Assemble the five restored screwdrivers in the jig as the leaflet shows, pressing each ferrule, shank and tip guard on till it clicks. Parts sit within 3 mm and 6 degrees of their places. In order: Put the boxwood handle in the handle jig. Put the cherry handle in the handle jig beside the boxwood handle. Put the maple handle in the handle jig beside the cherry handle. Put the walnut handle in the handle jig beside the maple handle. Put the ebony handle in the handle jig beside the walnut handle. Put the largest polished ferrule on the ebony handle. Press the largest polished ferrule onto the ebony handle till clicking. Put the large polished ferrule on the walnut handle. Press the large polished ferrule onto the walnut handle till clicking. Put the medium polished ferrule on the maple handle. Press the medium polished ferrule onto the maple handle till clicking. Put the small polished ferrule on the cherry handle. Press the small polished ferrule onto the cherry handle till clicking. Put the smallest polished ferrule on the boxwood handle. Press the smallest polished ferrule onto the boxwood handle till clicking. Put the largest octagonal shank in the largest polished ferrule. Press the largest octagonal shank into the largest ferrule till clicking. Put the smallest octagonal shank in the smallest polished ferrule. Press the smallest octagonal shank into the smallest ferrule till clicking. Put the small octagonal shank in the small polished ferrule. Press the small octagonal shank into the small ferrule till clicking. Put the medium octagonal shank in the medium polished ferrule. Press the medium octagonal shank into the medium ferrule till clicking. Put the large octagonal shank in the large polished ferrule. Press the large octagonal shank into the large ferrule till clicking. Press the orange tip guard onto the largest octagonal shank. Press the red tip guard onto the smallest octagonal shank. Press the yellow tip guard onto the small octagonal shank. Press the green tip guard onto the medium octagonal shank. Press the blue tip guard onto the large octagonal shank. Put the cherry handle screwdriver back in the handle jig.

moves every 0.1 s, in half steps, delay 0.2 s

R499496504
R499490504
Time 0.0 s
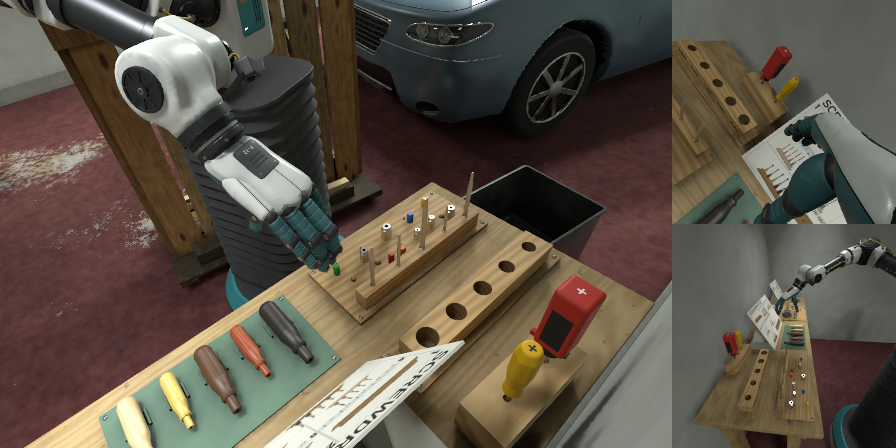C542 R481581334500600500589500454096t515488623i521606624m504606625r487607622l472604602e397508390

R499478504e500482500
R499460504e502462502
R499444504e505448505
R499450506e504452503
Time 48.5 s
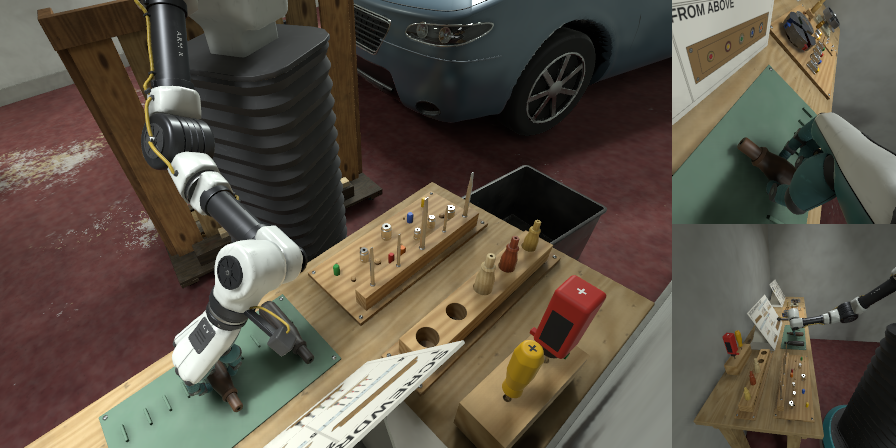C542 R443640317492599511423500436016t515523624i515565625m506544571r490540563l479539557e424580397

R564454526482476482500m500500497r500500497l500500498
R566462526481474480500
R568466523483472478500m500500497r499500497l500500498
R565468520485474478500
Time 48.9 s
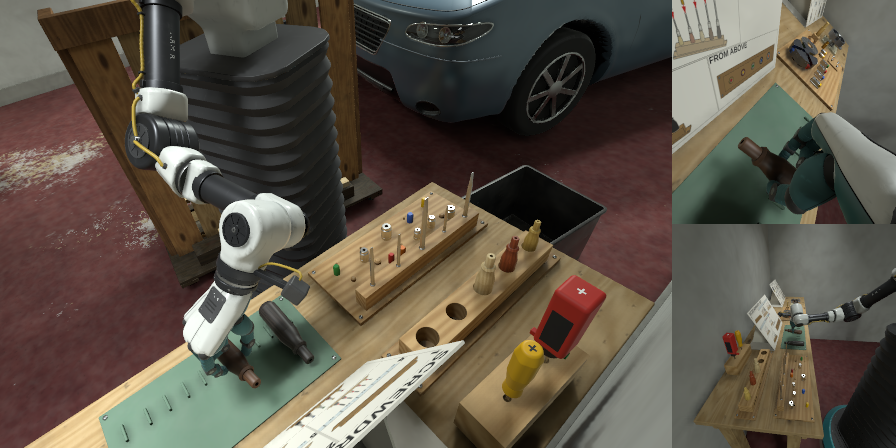C542 R453630320500600500432500427016t515524624i515565626m507544568r491540560l479540554e416581400

R565472520485474478500m500500497r500501498l500501498
R565474518487474476500
R563476518489474475500
R563478518489474475500m500501499r499501499l500501499
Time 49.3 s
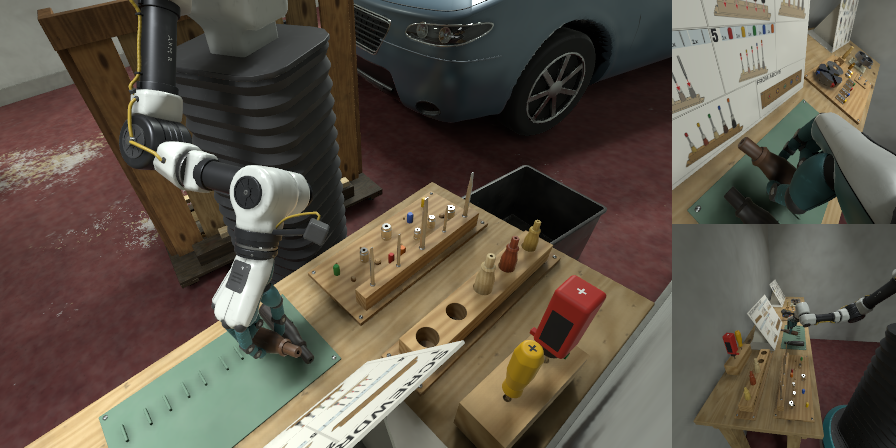C542 R468624324516598490447500415016t515524624i515565626m507544564r490540557l479540552e412583403

R563480518488474473500
R563480516490474473500
R563482516492474473500r500502499l500501500
R563484516492474473500
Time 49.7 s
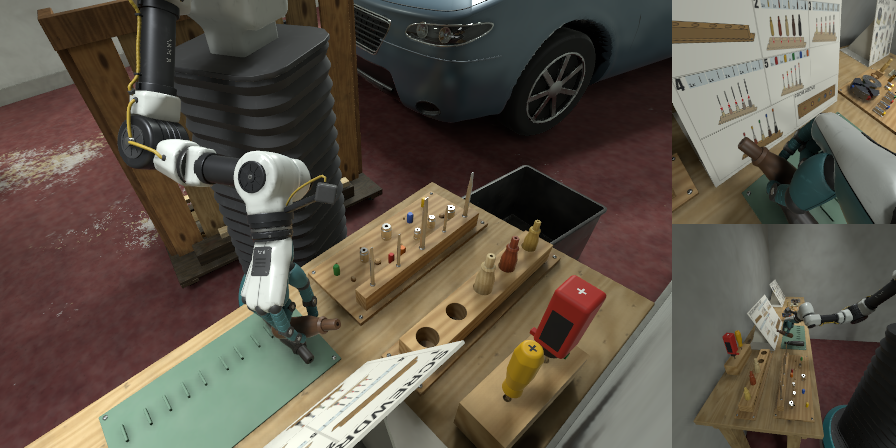C542 R482619327536592486464500407016t515524624i515565626m507545563r490542556l478541551e409584406

R565484518494474473500
R565486518497474474500
R565488516496472472500
R565488516498472472500
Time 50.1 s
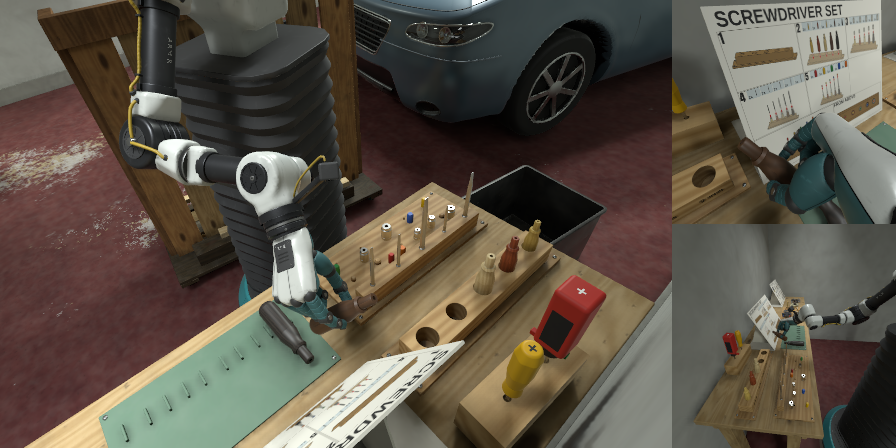C542 R496616330555583490483500402016t515524624i515565626m507545563r490543555l478542551e409586408

R565490516500474472500
R567490515500474472500
R566494513503474473500
R566492513505474473500
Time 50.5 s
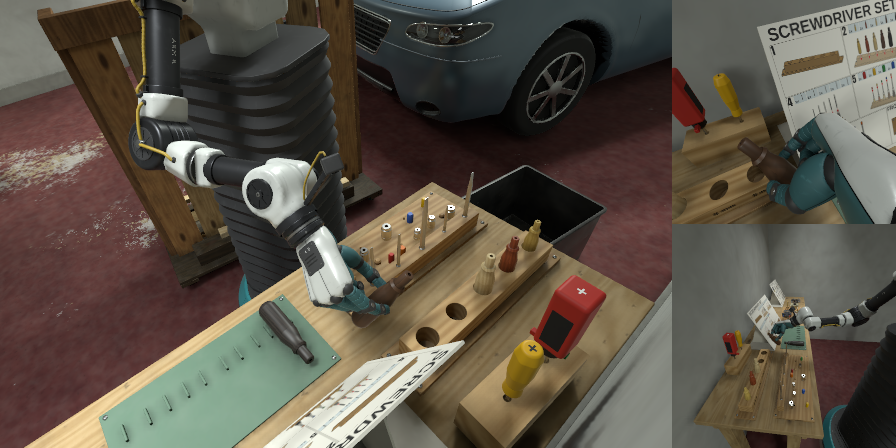C542 R511614334571570502502501400016t515524624i515565626m507545563r490543555l478542551e413587409

R568494513505474473500
R568496513507474473500
R566496513507474475500
R564494514507476477500
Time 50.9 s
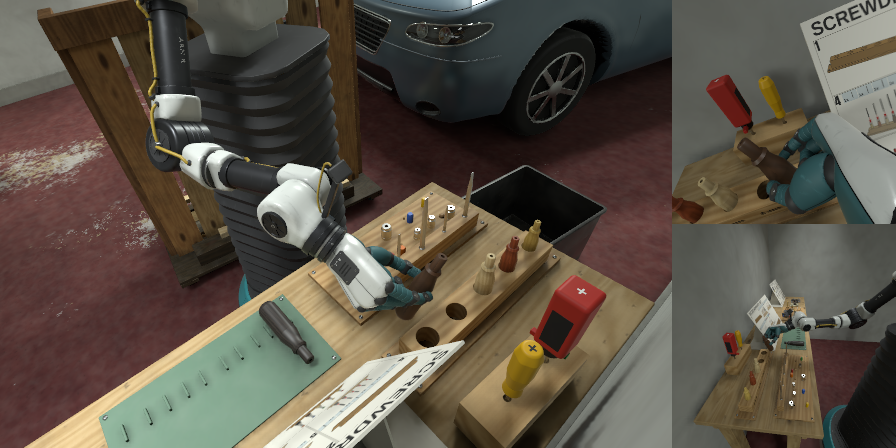C542 R525612337582555518521501402016t515524624i515565626m507545563r490543555l478542551e421588408

R554494513508480481500
R544494510506484483500
R523494507505490491500
R507494505502494498500
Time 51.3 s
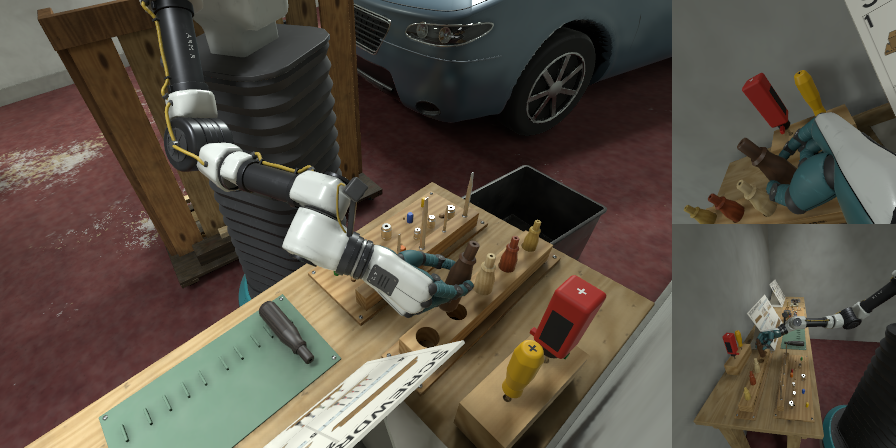C542 R539612340586539535537500407016t515524624i515565626m507545563r490543555l478542551e432585404

R499496504500498500500
hold
hold
hold
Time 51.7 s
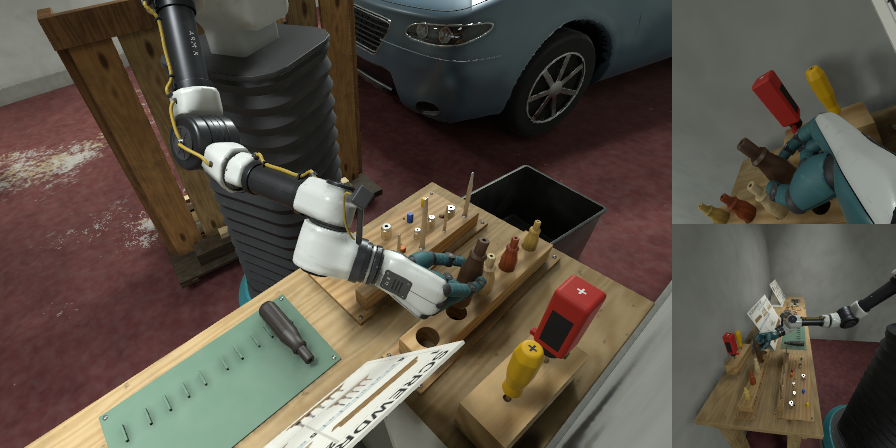C542 R542611340585534539542500409016t515524624i515565626m507545563r490543555l478542551e435583402

hold
R501494504
hold
R499494504
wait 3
R500512502
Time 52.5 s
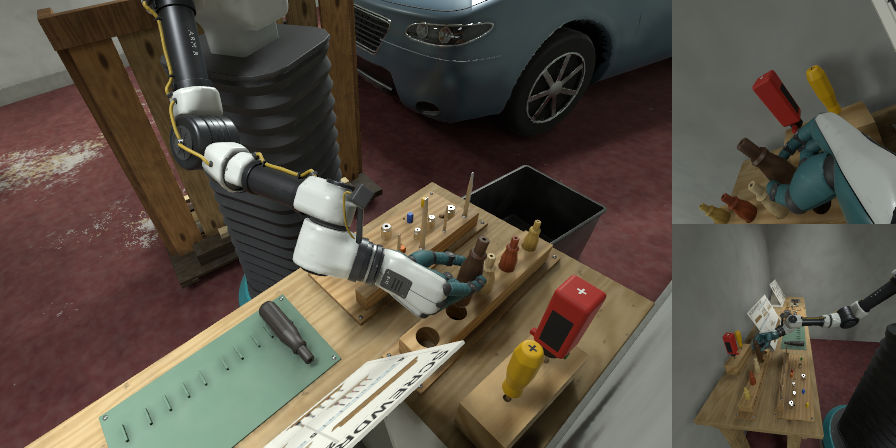C542 R542611341585534539542501409016t515524624i515565626m507545563r490543555l478542551e435583402

R500528500
R500530502
R500520502
R498512502t503514497
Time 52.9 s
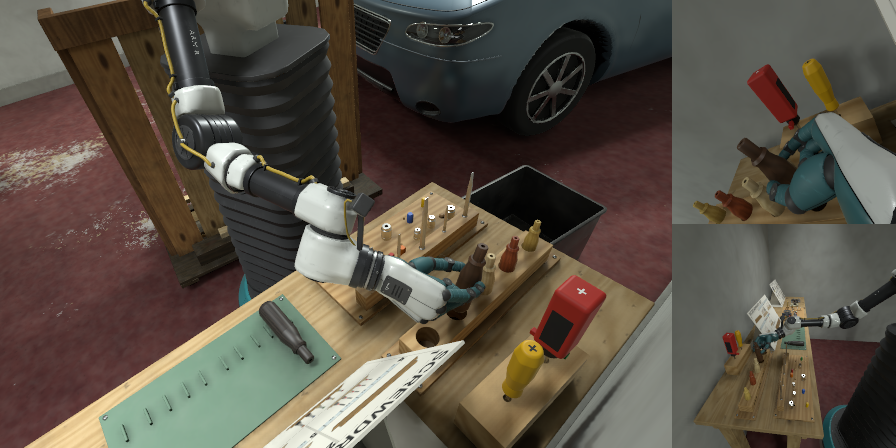C542 R542615340585534540542501409016t515524624i515565626m507545563r490543555l478542551e436583402

R498506502498500500500
R494504503
R494502501
R494500501
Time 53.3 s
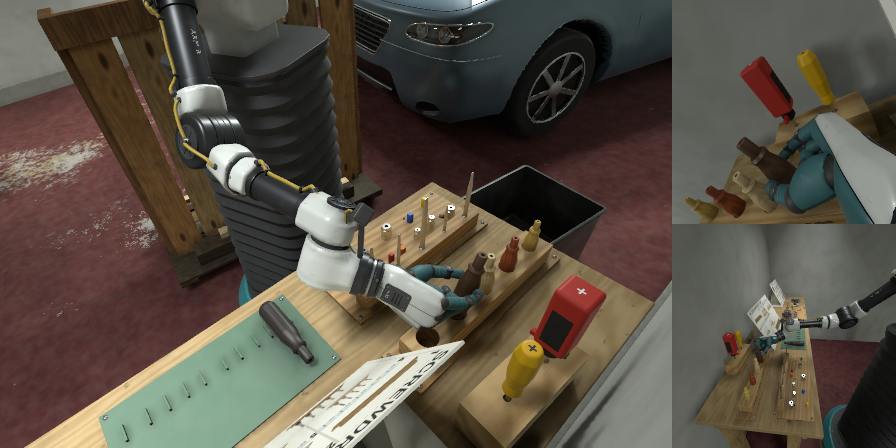C542 R542619340585534539542500409016t516524624i515565626m507545563r490543555l478542551e438583402

hold
hold
R490500499
R483504496t501514497
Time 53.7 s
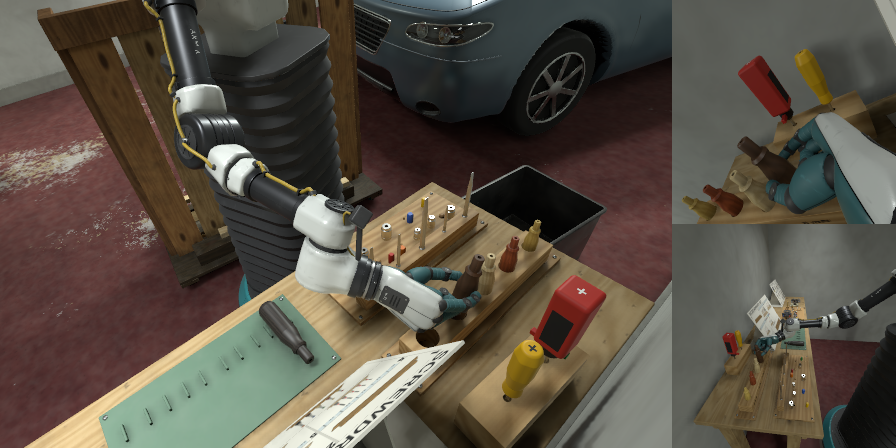C542 R541619340585535539542500409016t516524624i515565626m507545563r490543555l478542551e437582401

R486506498499500506500
R494506503495500511500
R499508504492500515500
R501510504490500517500
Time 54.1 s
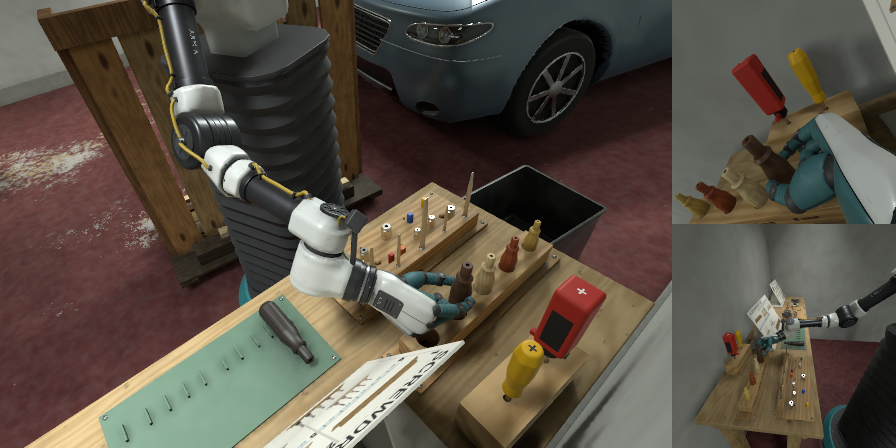C542 R539621339584537539542500409016t516524624i515565626m507545563r490543555l478542551e436582401

R501510504490500519500
R501510504492500519500
R501510504492500517500
R501506504494500513500
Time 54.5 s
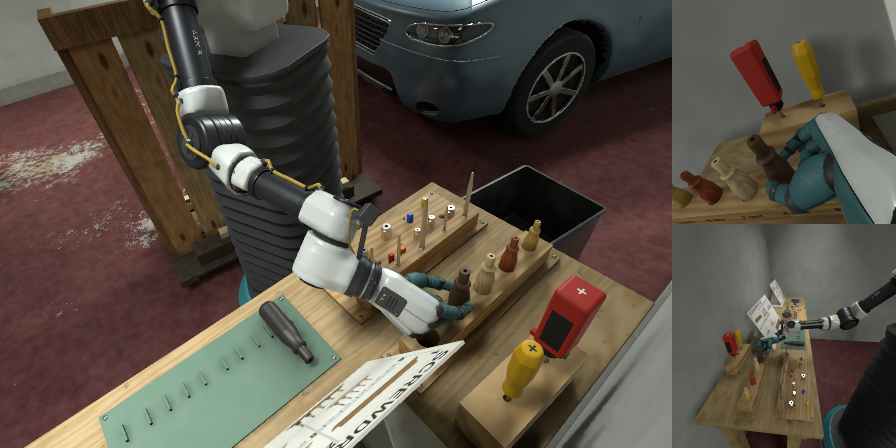C542 R539625339579550536542500409016t516524624i515565626m507545563r490543555l478542551e438584403

R501502504495500509500
hold
hold
hold
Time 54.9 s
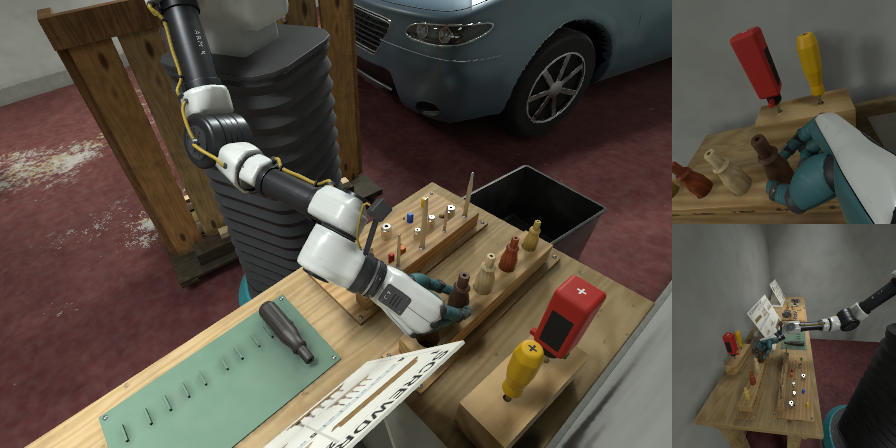C542 R539627339574558534542500409016t516524624i515565626m507545563r490543555l478542551e440584404

hold
Rt500510498i501490498
Rt500503499i500497499
Rt500499500i500501500
Rt500497500i500503500
Rt500495500i500505500
Rt500487500i501516499m500499505r500498504l501498503
Rt499491500i500513499m500499506l500499504
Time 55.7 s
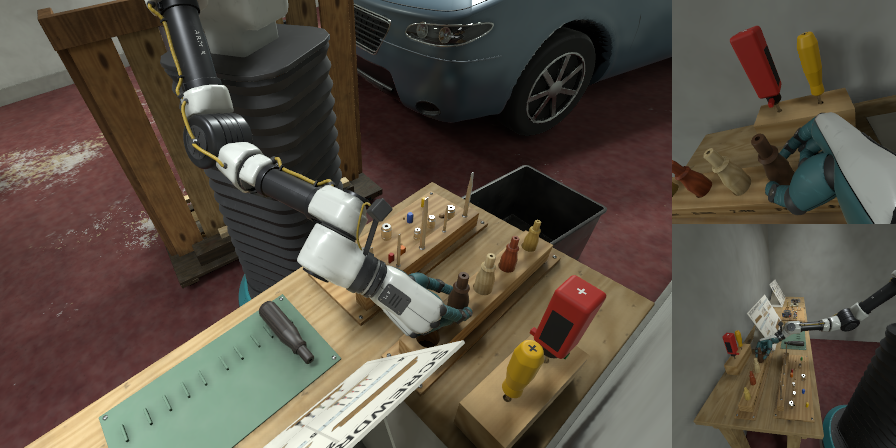C542 R539627339574558534542500409020t516521624i515568626m507545563r490543555l478542551e440584405

Rt499496500i500507500m500500506r500498507l501498505
Rm500500506r500500504l500499502
Rm500500505r500500502l500500502
R498492502r500500502l500500502
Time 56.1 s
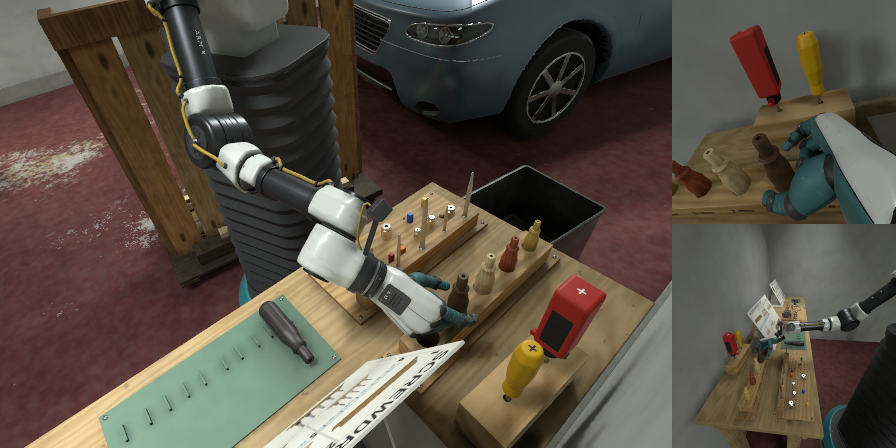C542 R539627339574558534542500409035t515512624i515582625m507544569r490541562l478540555e440584405

R498478502500502500500m500500502
R492468503498504502500r500500502l500500502
R478470503497510506500r500500502l501500502
R462480503496518513500
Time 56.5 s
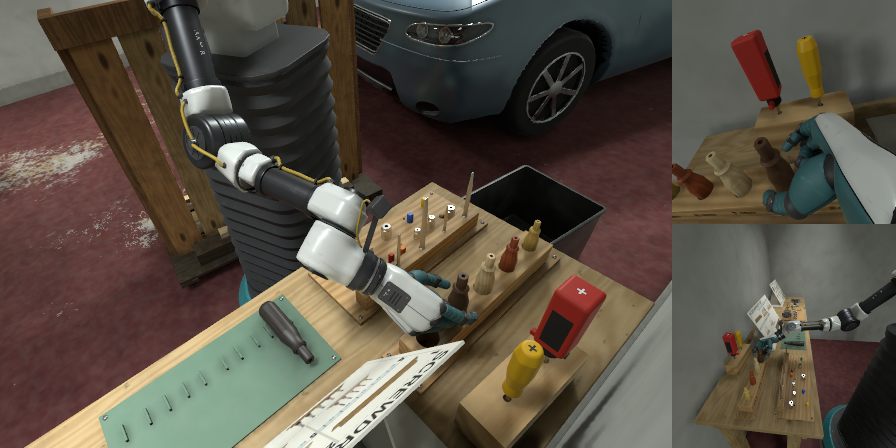C542 R539625339574558534541500409035t515513624i515581626m507544574r490541564l478540558e440585405

R454484502494524517500r500499501
R448486503493528521500l500499500
R446490503495528521500
R446492503495530523500
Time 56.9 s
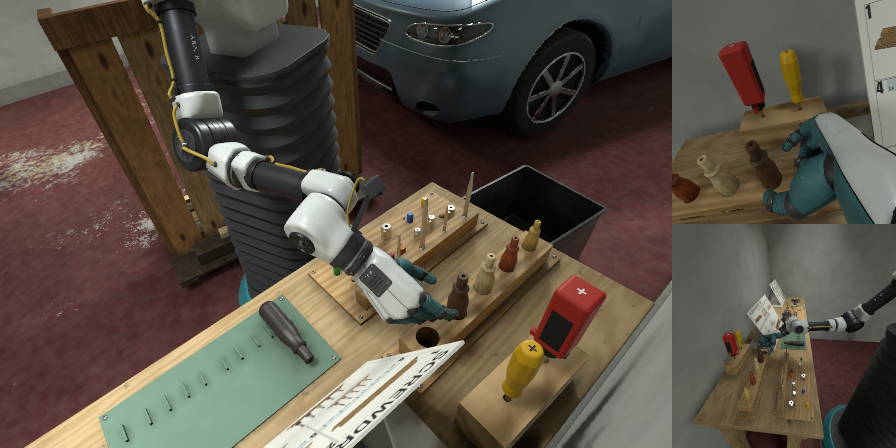C542 R530621338572566522528500404034t515513624i515581626m507544574r490540566l479540559e432588408

R448496501495530523500
R448498503497528523500
R448500505499528522500
R450500505501530524500
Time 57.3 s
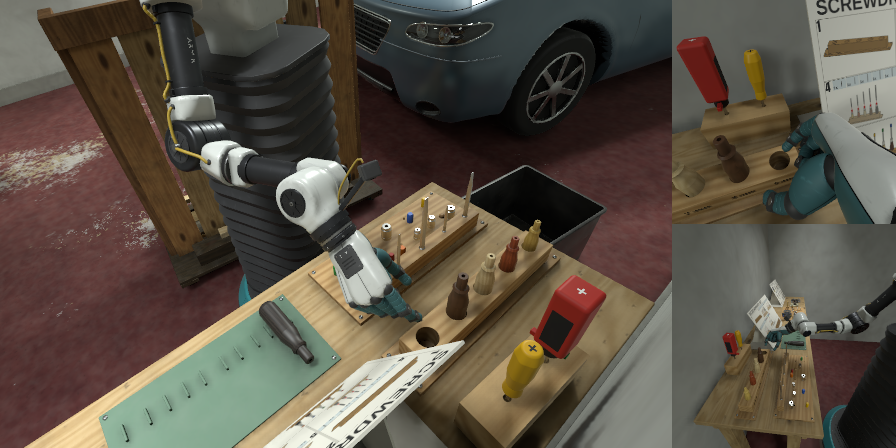C542 R519621338563578504507500400034t515513624i515581626m507544574r490540566l478539559e426591413

R450502505501530524500
R450504503503528524500
R450506503505528524500
R452504502505528524500
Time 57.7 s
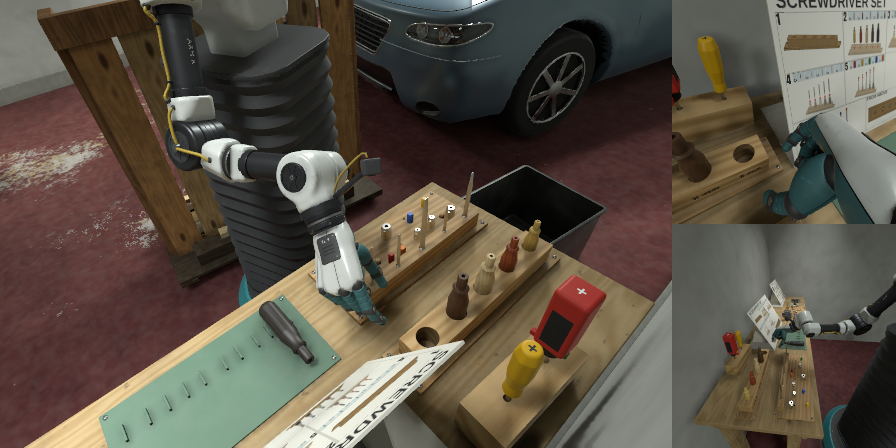C542 R507622338549587493486500401034t515513624i515581626m507544574r490540566l478539559e425592416

R452504504507530523500
R452506502507530523500
R452508502509528523500
R450510501511528523500
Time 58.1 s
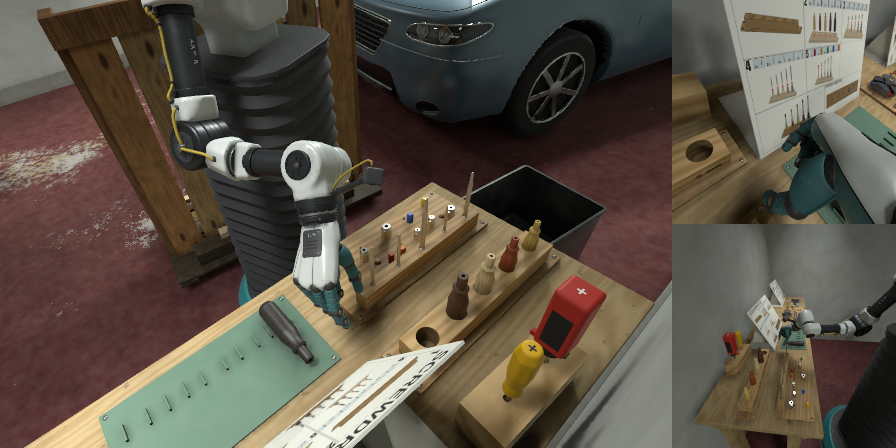C542 R496623338533594488465500406034t515513624i515581626m507544574r490540566l478539559e427593417

R450508501511528521500
R452508500513528521500
R452510500513528521500
R450512501515530520500
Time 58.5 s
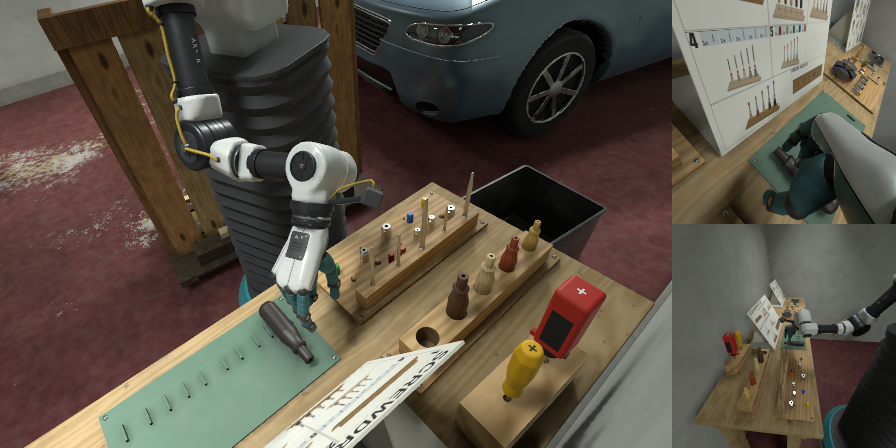C542 R485626338516598490447500415034t515513624i515581626m507544574r490540566l478539559e429592416

R452512500515530518500
R454510500514528516500
R460508499512522515500
R470506500511516511500
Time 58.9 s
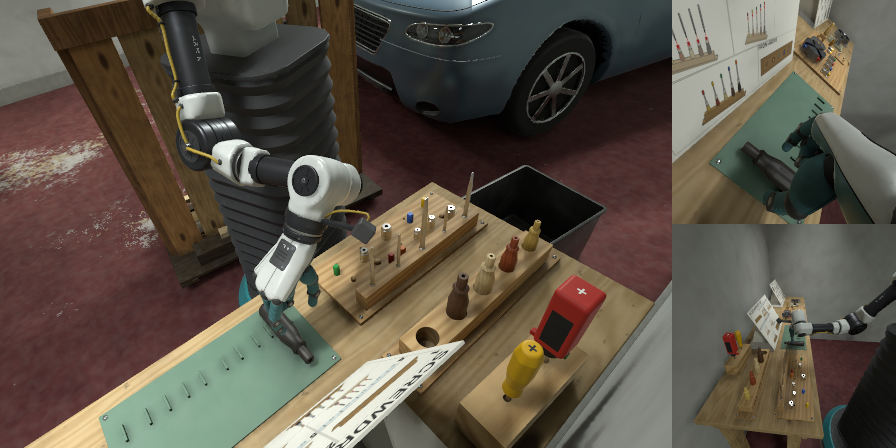C542 R474629338501600499430500429034t515513624i515581626m507544574r490540566l478539559e432590412

R484502502
R496498503502504502500
hold
R500496502
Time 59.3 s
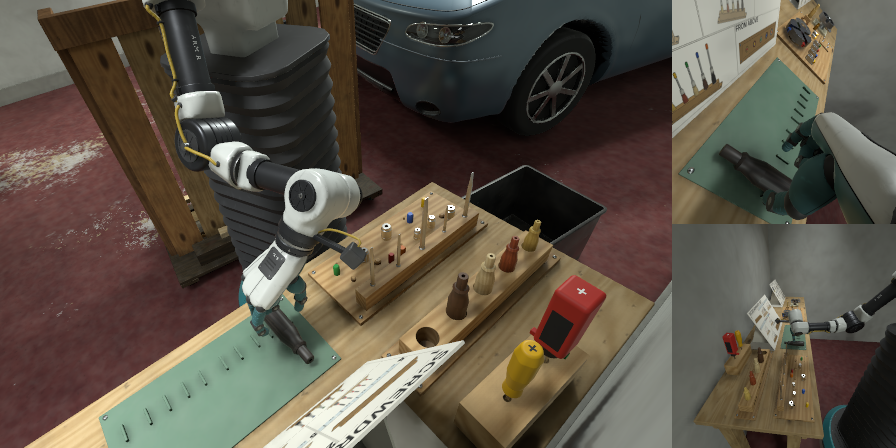C542 R468631337496600506423500436034t515513624i515581626m507544574r490540566l478539559e433588409

hold
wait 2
R500498500
hold
hold
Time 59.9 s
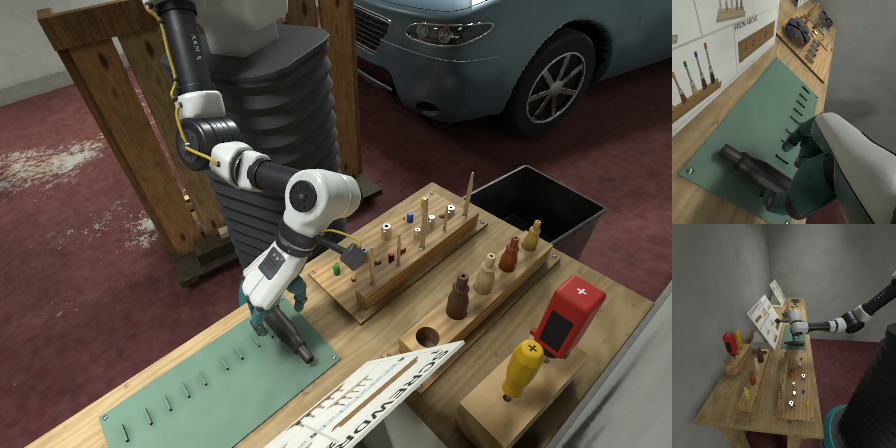C542 R468631337495600506423500436034t515513624i515581626m507544574r490540566l478539559e434588409

hold
R500512502t500505500i500495500
R500530502
R500538502t500505500i500495500
R502538502498500498500t500504500i500494500
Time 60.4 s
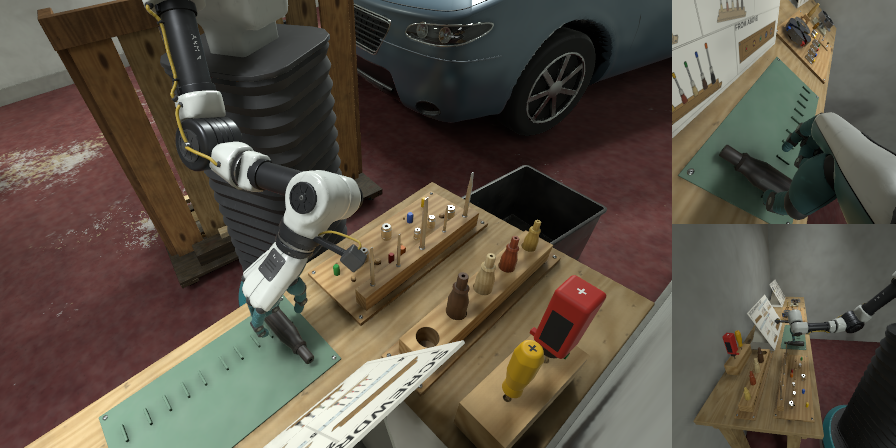C542 R468632337495600506423500436033t515514624i515580626m507544574r490540566l478539559e434588409

R502528502t500504500i500494500
R500516502t500504500i500494500
R500506502t500504500i500494500
Rt500505500i500494500
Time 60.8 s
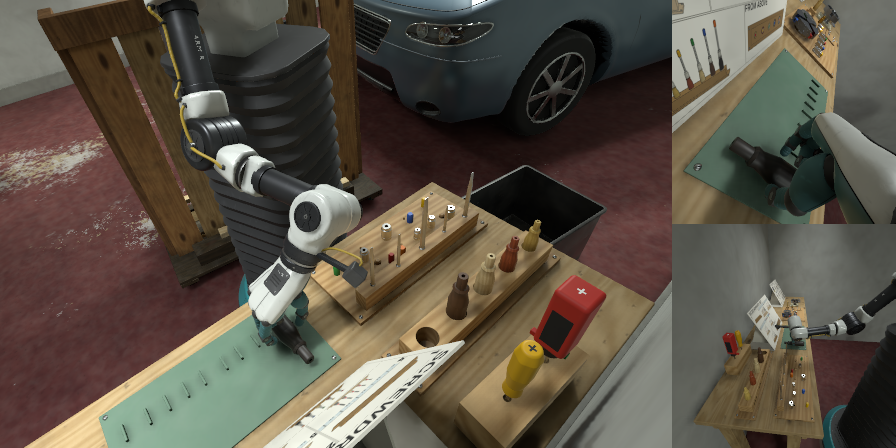C542 R468640337496600505423500436023t515520624i515572626m507544574r490540566l478539559e435589411

Rt500501500i500498500
Rt501507499i501492498m500500499r500500499
Rt501514496i502485495m500500497r500500497l501501498
R500492502t502520495i503480494
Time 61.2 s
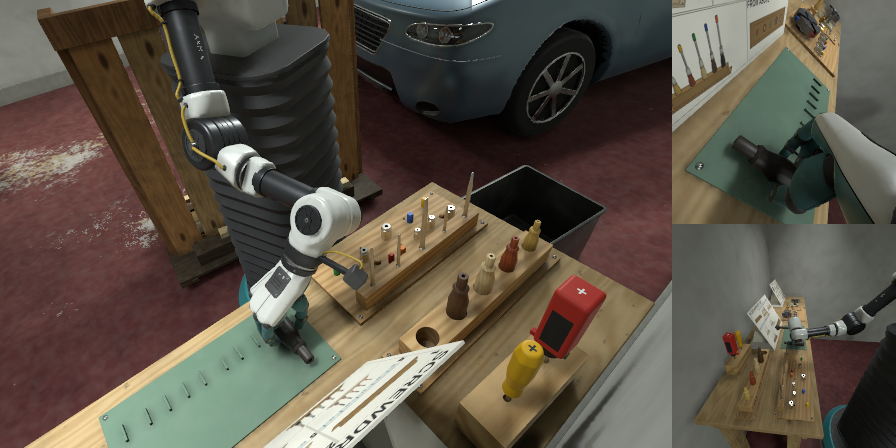C542 R468641337496600505423500436019t515522625i515568626m507544574r490540566l478539559e436589411

R503474504i503482494m500500497r500500497l501501497
R508454503496496497500i503481494m500500497r500500497
R522446501489492491500t501520495m500500497r500500497l500500498
R538446499482488484500m500500497r500500497l500500498
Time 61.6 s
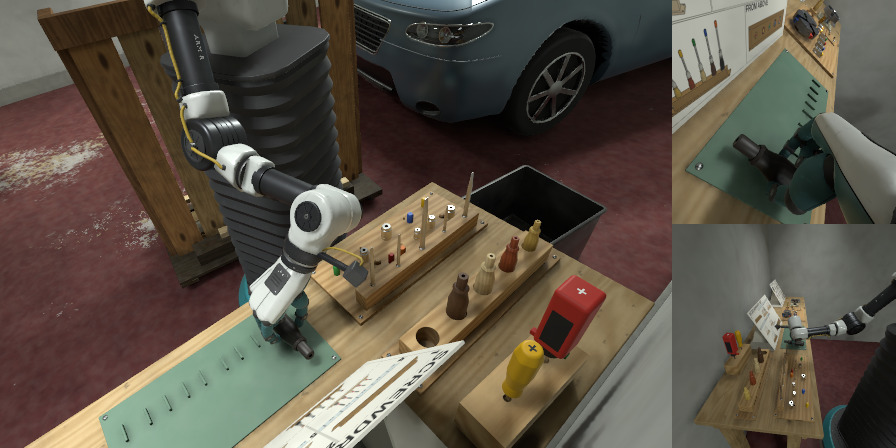C542 R469638337496600505423500436017t515523624i516566625m507544571r490540562l479540556e435589411

R550452499479484481500
R552460499477482479500t502520495m500500497r500501497l500501498
R550466497479484477500
R552468497478484475500m500500497l500501498
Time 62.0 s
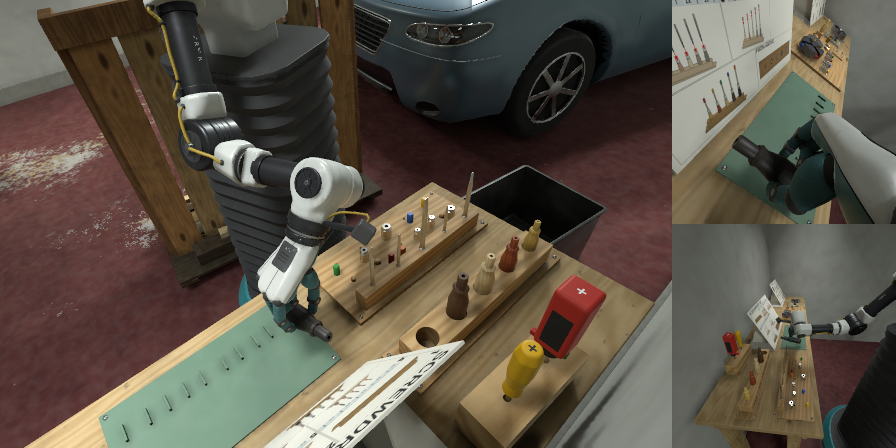C542 R478628336508599492430500429017t515523624i516566625m507544567r490540559l479540554e433590413

R552470495478482475500
R550472495481482476500m500501498r500501499l500501498
R550472495482484474500
R550474497482484472500
